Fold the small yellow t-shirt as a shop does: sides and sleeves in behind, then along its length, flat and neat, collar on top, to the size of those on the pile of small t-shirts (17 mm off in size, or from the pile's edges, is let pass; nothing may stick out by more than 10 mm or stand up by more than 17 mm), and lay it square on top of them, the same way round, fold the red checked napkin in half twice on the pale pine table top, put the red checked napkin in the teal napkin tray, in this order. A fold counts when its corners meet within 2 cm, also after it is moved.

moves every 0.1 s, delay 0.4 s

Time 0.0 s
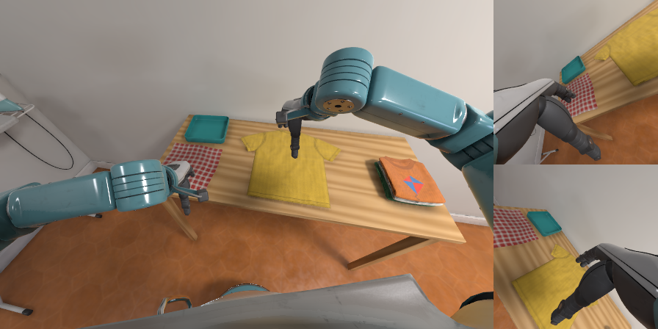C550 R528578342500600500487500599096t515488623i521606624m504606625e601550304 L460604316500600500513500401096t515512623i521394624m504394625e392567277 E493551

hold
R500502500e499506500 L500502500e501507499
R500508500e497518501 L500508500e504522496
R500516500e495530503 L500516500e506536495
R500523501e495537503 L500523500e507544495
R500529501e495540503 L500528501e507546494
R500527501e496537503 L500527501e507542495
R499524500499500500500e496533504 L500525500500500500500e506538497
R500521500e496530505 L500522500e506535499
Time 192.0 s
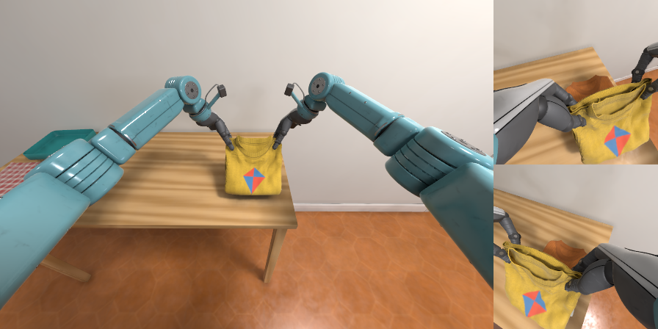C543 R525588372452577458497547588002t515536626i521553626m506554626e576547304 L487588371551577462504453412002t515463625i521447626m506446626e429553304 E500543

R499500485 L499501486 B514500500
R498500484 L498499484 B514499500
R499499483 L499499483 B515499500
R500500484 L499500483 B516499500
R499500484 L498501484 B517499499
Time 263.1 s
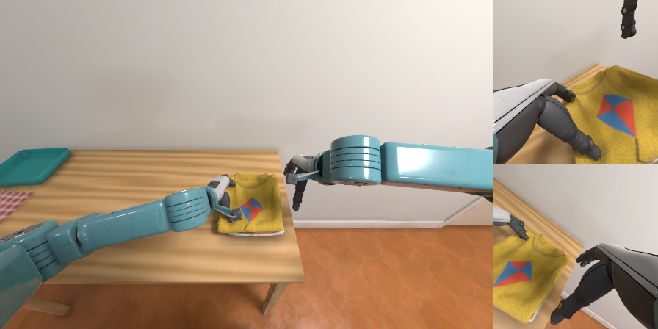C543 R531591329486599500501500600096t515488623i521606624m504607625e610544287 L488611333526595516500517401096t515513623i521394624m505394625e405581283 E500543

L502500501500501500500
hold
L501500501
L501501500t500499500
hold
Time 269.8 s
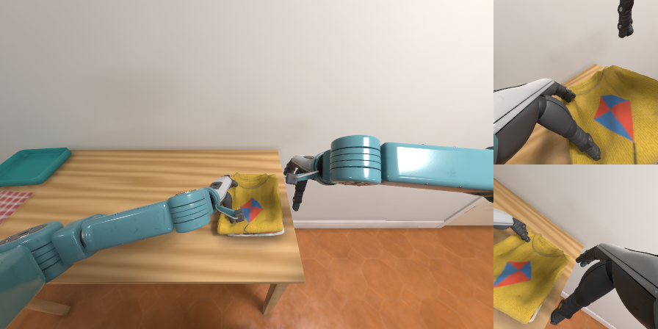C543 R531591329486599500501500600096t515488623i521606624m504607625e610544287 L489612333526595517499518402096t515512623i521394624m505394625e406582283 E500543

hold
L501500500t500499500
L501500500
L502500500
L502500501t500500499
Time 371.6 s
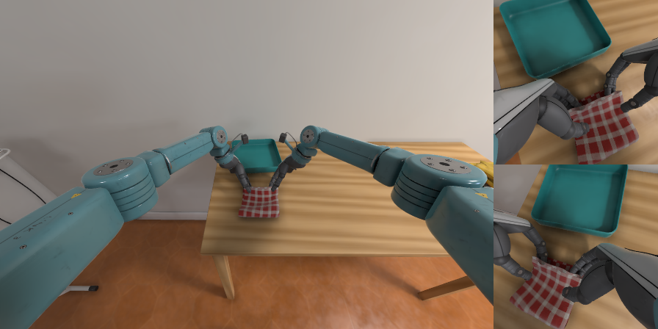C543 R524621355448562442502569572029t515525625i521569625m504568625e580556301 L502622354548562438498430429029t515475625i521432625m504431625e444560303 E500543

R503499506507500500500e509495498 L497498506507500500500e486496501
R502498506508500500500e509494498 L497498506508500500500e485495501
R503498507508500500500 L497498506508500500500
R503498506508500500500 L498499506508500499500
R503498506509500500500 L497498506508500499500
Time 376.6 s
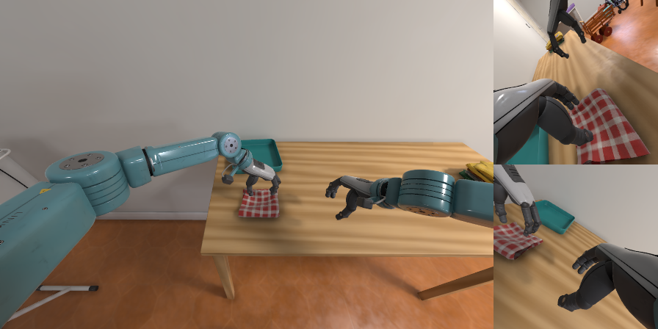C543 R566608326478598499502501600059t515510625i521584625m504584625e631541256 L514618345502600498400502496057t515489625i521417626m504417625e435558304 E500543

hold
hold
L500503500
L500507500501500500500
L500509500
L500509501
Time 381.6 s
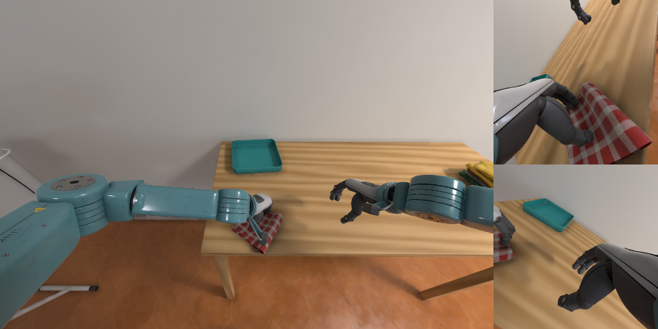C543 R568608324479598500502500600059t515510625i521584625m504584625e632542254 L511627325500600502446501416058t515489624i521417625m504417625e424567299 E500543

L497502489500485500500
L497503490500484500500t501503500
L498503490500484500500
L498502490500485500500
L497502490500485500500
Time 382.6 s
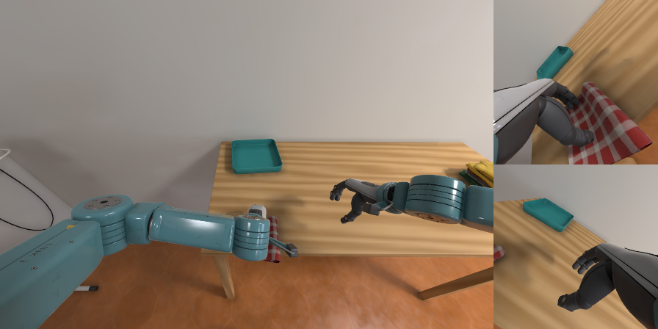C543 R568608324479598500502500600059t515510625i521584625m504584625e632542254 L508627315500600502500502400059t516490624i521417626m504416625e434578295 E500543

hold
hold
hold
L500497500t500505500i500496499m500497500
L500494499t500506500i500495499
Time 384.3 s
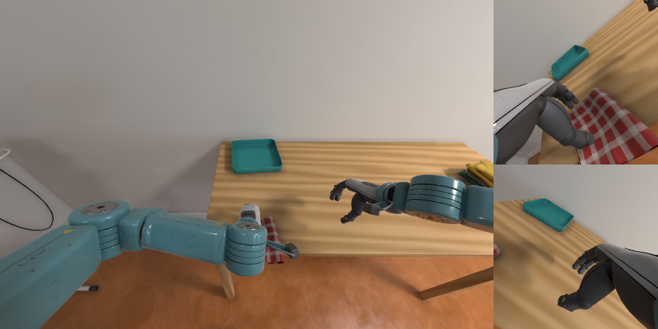C543 R568608324479598500502500600059t515510625i521584625m504584625e632541254 L504620314513598514505513401065t515493624i521413625m504414625e426579293 E500543

L494503483514505491500
L494503483514505491500
L494504484514505491500
L495504484514505491500e485508485
L497506483515504494500e493509487
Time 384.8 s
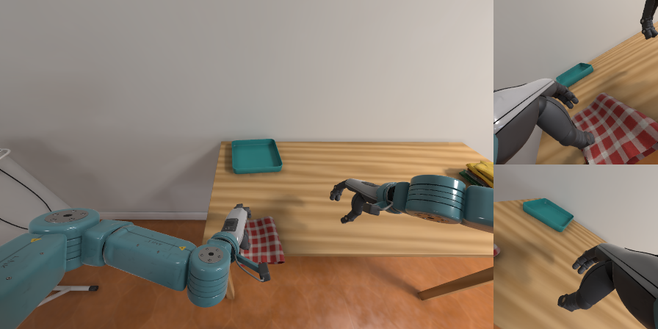C543 R568608324479598500502500600059t515510625i521584625m504584625e632541254 L500619311532589532500534406065t515493624i521413625m504414625e413581287 E500543

L500508484515503496500
L502510484514502497500
L502510484514502497500
L501510484515502497500
L501510485514502498500
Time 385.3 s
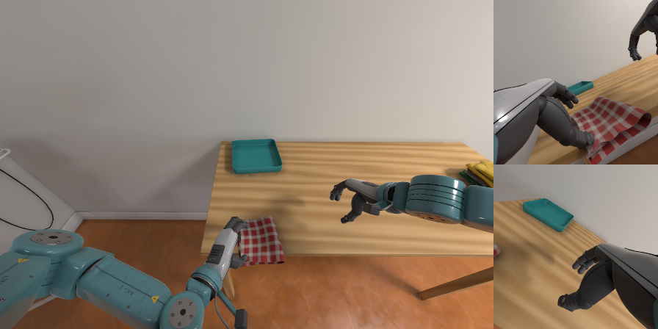C543 R568608324479598500502500600059t515510625i521584625m504584625e632541254 L498620303545575549499555416065t515493624i521413625m504414625e408587279 E500543

L503513489512501499500e511512494
L504517493511501499500
R500500500 L504518495510500499500e511514489
L504517496509500500500e507514483
L503511497e503509488
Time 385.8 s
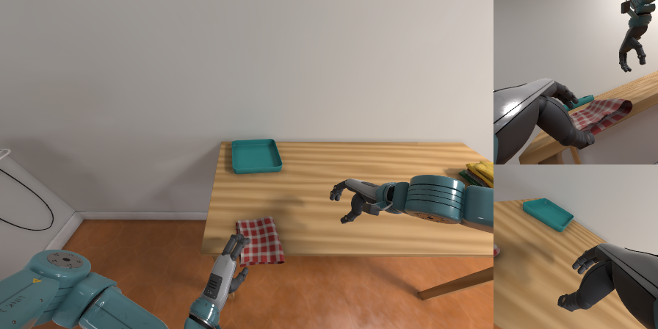C543 R568608324479598500502500600059t515510625i521584625m504584625e632542254 L499625296550559564499574433065t515493624i521413625m504414625e411594273 E500543

hold
L500500500500500500500
hold
hold
L500500504t500499500i500502500m500501500
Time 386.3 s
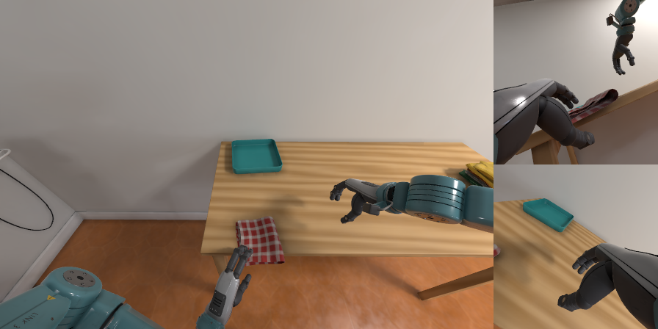C543 R568608324479598500502500600059t515510625i521584625m504584625e632542254 L501632294550549571499583444065t515493624i521413625m504414625e415600268 E500543

L500500507t500494500i500505500m500502500
L500500508t500497500i500503500
L500500508t500496500i500503500
L501500508t500490500i500507500m500504500
L501500508t500499500i500502500m500501500
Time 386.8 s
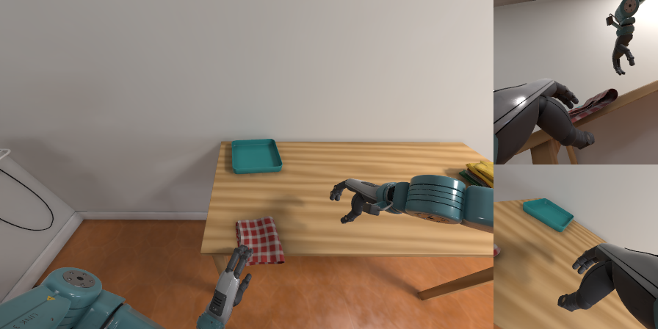C543 R568608324479598500502500600059t515510625i521584625m504584625e632541254 L501632296550548571499583444060t515491624i521416625m504415625e415599269 E500543

L501499507t500493500i500505500m500503500
L501499508t500504500i500497500m500501500
L501499508
L501499507
L500498505
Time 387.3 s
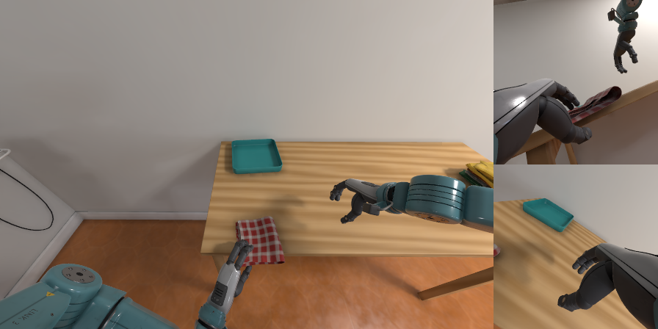C543 R568608324479598500502500600059t515510625i521584625m504584625e632541254 L501632299550548571499583444051t515485624i521421625m504417625e415598270 E500543

L499497503
L500496501
L500495501
L500495500
L500496500
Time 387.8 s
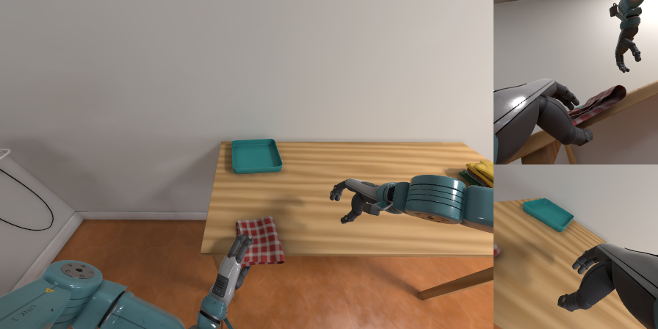C543 R568608324479598500502500600059t515510625i521584625m504584625e632541254 L502631302550548571499583444055t515488624i521418625m504418625e414597271 E500543

L500496500
L500496500
L500496499e500497504
L500496499
L501496500
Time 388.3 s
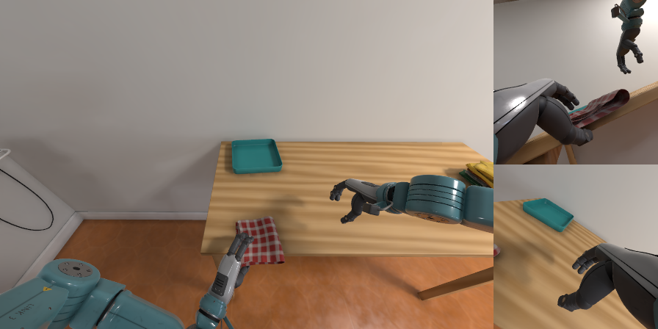C543 R568608324479598500502500600059t515510625i521584625m504584625e632542254 L502629302550549571499583444055t515488624i521418625m504418625e413597272 E500543

L500496500
L500496500
L500496499
L500496500
L500496500
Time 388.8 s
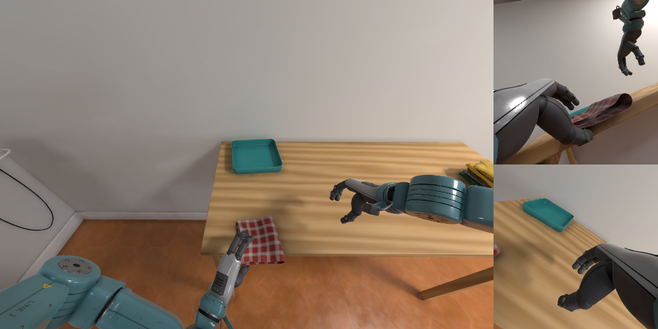C543 R568608324479598500502500600059t515510625i521584625m504584625e632541254 L502627302550549571499583444055t515488624i521418625m504418625e413596273 E500543

hold
hold
hold
L500501499t500494500i500505500m500505500
L500501498500501500500
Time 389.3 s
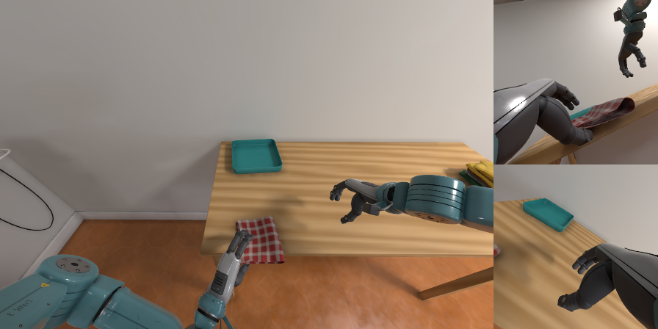C543 R568608324479598500502500600059t515510625i521584625m504584625e632541254 L502625302550549571499583444055t515488624i521418625m504418625e413595273 E500543

L501501498i500505500m500505500
L500501498t500496500i500504500m500505500
L500501498t500496500i500504500m500505500
L500502498i500504500m500505500
Lt500496500i500504500m500505500
L500501499t500496500i500504500m500505500
L500501498t500496500i500504500m500505500
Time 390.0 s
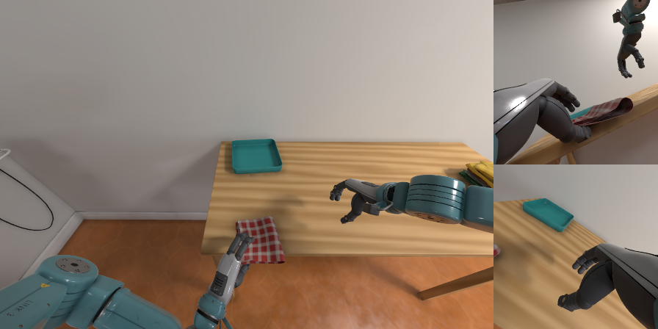C543 R568608324479598500502500600059t515510625i521584625m504584625e632541254 L502625301551548571499583444042t515482624i521425625m504425625e413596273 E500543

L500502498t500496500i501504500m500505500
Lt500496500i501504500m500505500
L500501499t500496500i500503500m500505500
L500501498t500496500i500504500m500505500
L500502498t499495500m500505500
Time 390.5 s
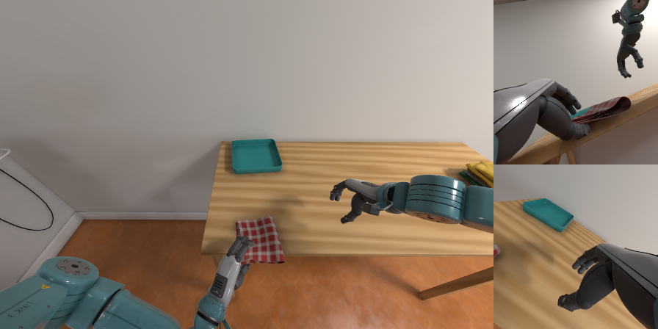C543 R568608324479598500502500600059t515510625i521584625m504584625e632541254 L502626300551548571499583444030t516476624i521431625m504433625e413596272 E500543

Lt499495500i500504500m500505500
L500501499t500495500i500504500m500505500
L500501499t500495500i500504500m500505500
L500502499t500495500i500504500m500505500
Lt500495500i500504500m500505500
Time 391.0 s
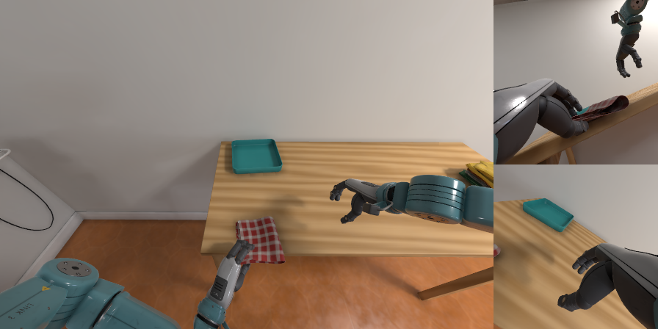C543 R568608324479598500502500600059t515510625i521584625m504584625e632541254 L502627300551549571499583444016t515470624i521437625m504441625e413597272 E500543

L500501499t500495500i500504500m500505500
Lt500495500i500504500m500506500
Lt500494499i500504500m500506499
Lt500492499i500505500m501503498
Lt500494499i500505500
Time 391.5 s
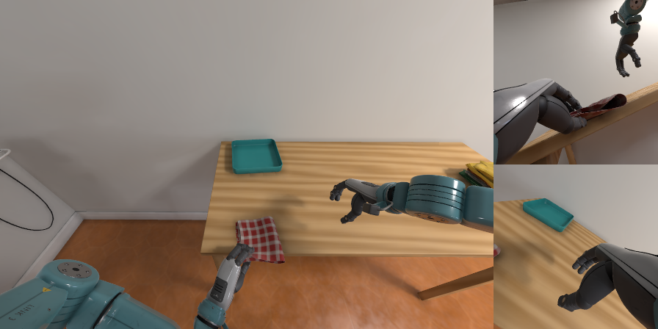C543 R568608324479598500502500600059t515510625i521584625m504584625e632541254 L502627299551548571499583444004t515463625i521442625m504447626e413597271 E500543

Lt500496499i500506499m501503498
Li500507499
Lt501492497i499505498m500504498
Lt501484495i499508497m500506497
Lt502477492i498511495m500508496
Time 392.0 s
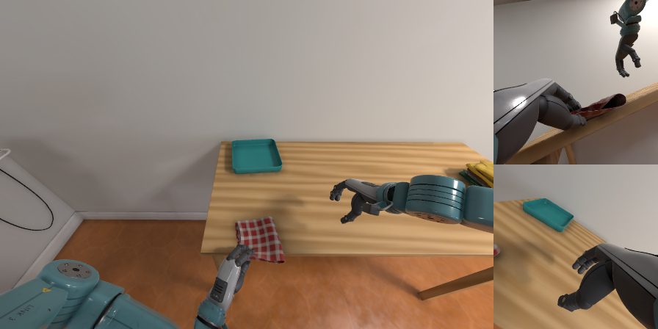C543 R568608324479598500502500600059t515510625i521584625m504584625e632542254 L502627299551548571499583444001t515463626i522447626m504447627e413597271 E500543

Lt502476491i498513494m501509495
hold
hold
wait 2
L500497501499500499500
L500493502
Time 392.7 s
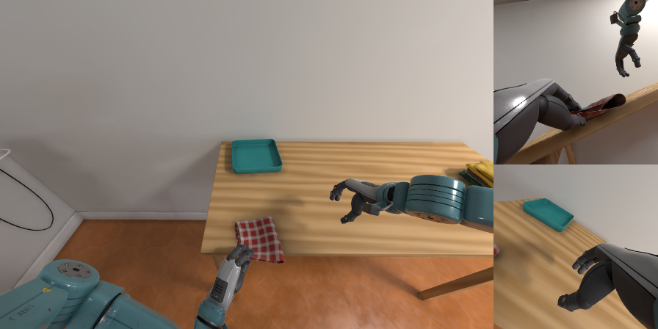C543 R568608324479598500502500600059t515510625i521584625m504584625e632541254 L502627299551548571499583444000t514462625i520447626m505448626e413597271 E500543

L500491503499500500500
L500491503498500500500
L500491502498499500500
L500490503498499500500e499495505
L500488506497500500500e497493508
L500484509496500500500e495491509
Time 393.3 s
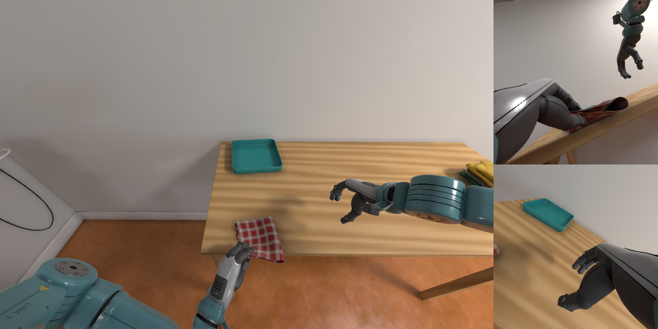C543 R568608324479598500502500600059t515510625i521584625m504584625e632541254 L502624300551550570499582442000t514462625i520447626m505448626e412596272 E500543

L500482510496500500500e494490508
L500481511496500500500e494489508
L500482511495500500500e495489508
L500481512495500500500e495489509
L500481515496500500500e495488510
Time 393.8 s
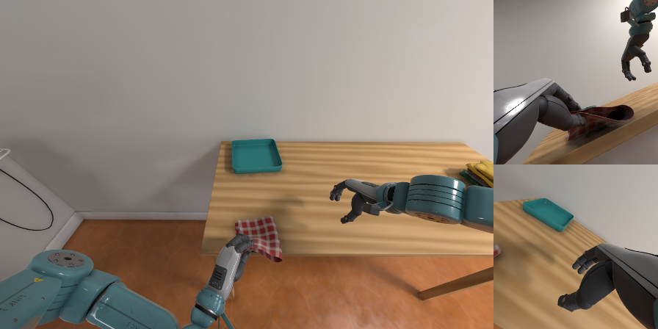C543 R568608324479598500502500600059t515510625i521584625m504584625e632542254 L502616304551554567499578437000t514462625i520447626m505448626e410592276 E500543

L500481518497501500500e495486511
L501480521e495484511
L501480521498501500500e495483511
L500480521498501500500e495483511
L500481521498501500500e495483510
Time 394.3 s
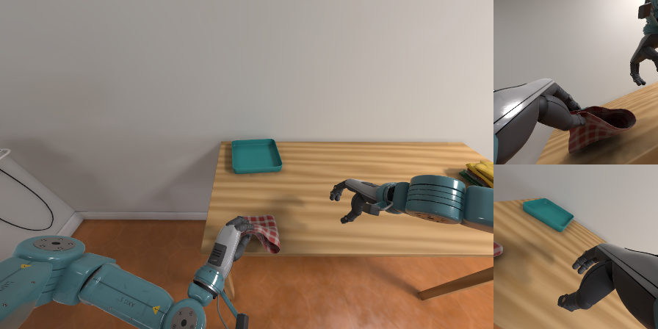C543 R568608324479598500502500600059t515510625i521584625m504584625e632541254 L502608310551559563499573432000t514462625i520447626m505448626e407585281 E500543

L500481521498501500500e496483510
L501481521497501500500e497482509
L500485525e498484508
L500490528e499486507
L500493530e500488507
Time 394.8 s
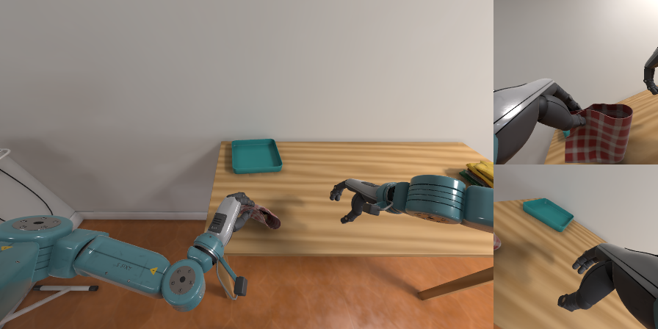C543 R568608324479598500502500600059t515510625i521584625m504584625e632541254 L502597321552561559498571429000t514462625i520447626m505448626e405576286 E500543

L500492530e501488507
L500493529e502489507
L501492529e503490506
L501492530e504490506
L500493528e504491506
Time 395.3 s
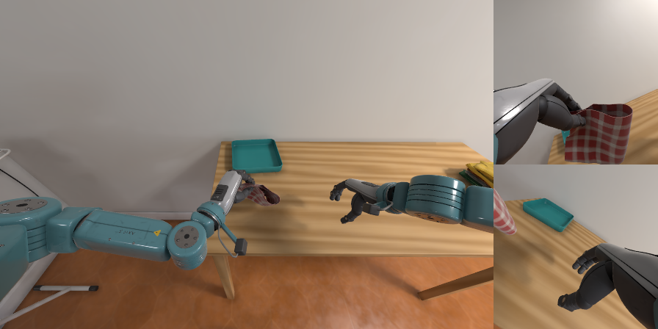C543 R568608324479598500502500600059t515510625i521584625m504584625e632541254 L503592336552562558497569428000t514462625i520447626m505448626e404569290 E500543

L500495517e502494504
L500499506
hold
hold
hold
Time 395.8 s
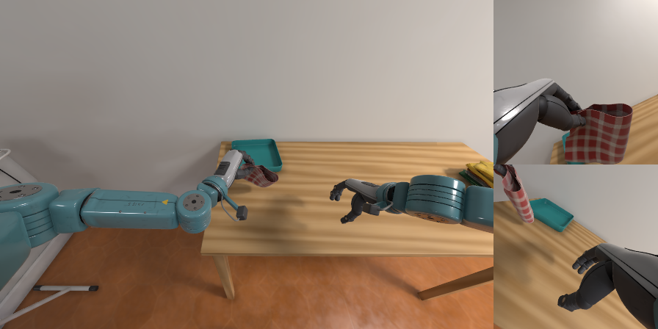C543 R568608324479598500502500600059t515510625i521584625m504584625e632541254 L503588349552562558497569428000t514462625i520447626m505448626e406564293 E500543

hold
hold
hold
hold
hold
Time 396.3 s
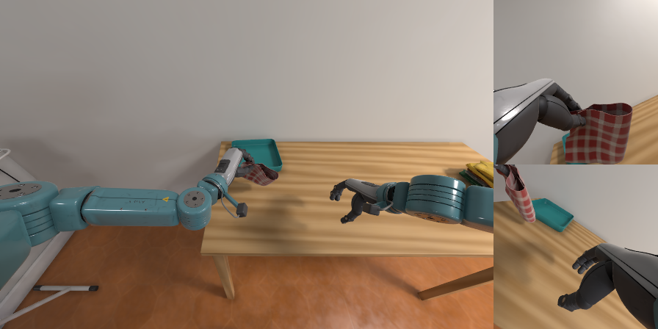C543 R568608324479598500502500600059t515510625i521584625m504584625e632541254 L503588350552562558497569428000t514462625i520447626m505448626e406564293 E500543

hold
hold
hold
hold
L500495507503500500500
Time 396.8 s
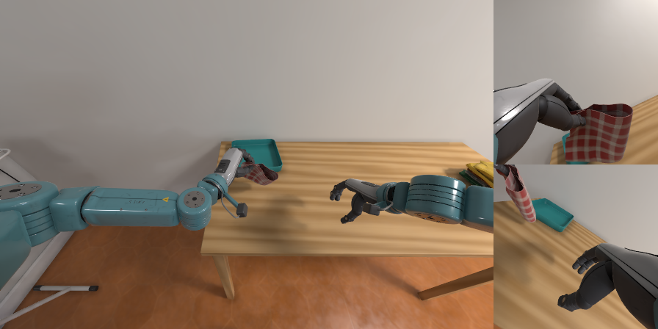C543 R568608324479598500502500600059t515510625i521584625m504584625e632541254 L503588350552562558497569428000t514462625i520447626m505448626e406564293 E500543

L500491514506500500500
L500489517507500500500
L500489516507500499500
L500492510
L500498503502499500500
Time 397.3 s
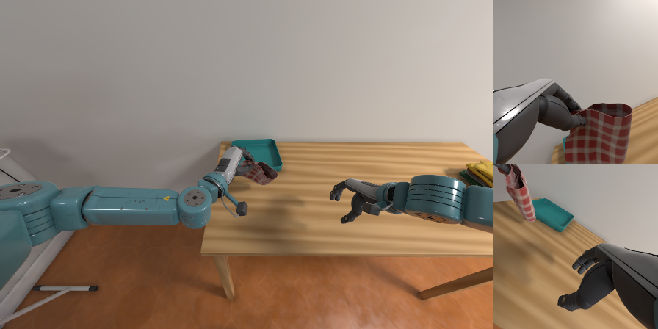C543 R568608324479598500502500600059t515510625i521584625m504584625e632541254 L503586353552560561497572431000t514462625i520447626m505448626e406564293 E500543

hold
hold
L500500500
hold
hold
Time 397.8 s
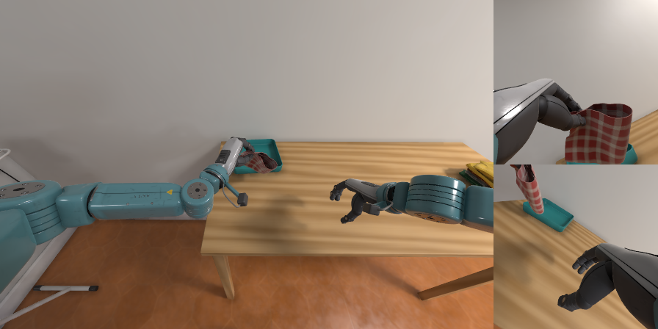C543 R568608324479598500502500600059t515510625i521584625m504584625e632542254 L503583357552555565498577436000t514462625i520447626m505448626e407565294 E500543

hold
B504500500
B517500500
B533499500
B544499501
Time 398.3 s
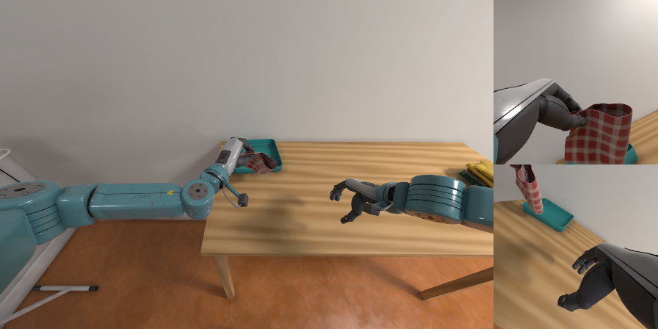C543 R568608324479598500502500600059t515510625i521584625m504584625e632541254 L503583357552555565498577436000t514462625i520447626m505448626e407565294 E500543

B545499501
B536499500
B521500500
hold
hold
